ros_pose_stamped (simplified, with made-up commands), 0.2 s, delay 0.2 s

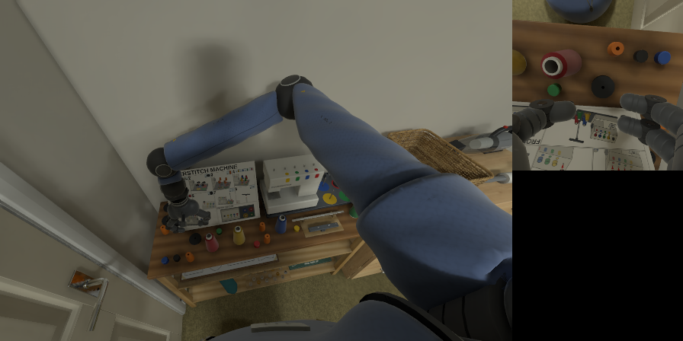R 590 159 133, 0 1 -100, 1 100 1, 51, tips 0 -37 160, 15 36 162, -15 36 162. Base. Camera 137 -19 880, 68 -15 -71, -22 -98 0
pose: {position: {x: 0.5902, y: 0.1586, z: 0.1333}, orientation: {x: -0.007, y: -1.000, z: -0.004, w: 0.002}}
gripper: {position: 0.0507}
thumb: {thumb_x: 0.0000, thumb_y: -0.0373, thumb_z: 0.1601}
index: {index_x: 0.0152, index_y: 0.0359, index_z: 0.1618}
middle: {middle_x: -0.0152, middle_y: 0.0359, middle_z: 0.1618}
base: {forward: 0.0000, left: 0.0000, turn_left: 0.000}

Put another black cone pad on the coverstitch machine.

pose: {position: {x: 0.5909, y: 0.1756, z: 0.1318}, orientation: {x: -0.007, y: -1.000, z: -0.007, w: -0.001}}
gripper: {position: 0.0511}
thumb: {thumb_x: 0.0000, thumb_y: -0.0374, thumb_z: 0.1603}
index: {index_x: 0.0152, index_y: 0.0366, index_z: 0.1622}
middle: {middle_x: -0.0152, middle_y: 0.0356, middle_z: 0.1617}
base: {forward: 0.0001, left: 0.0001, turn_left: 0.000}
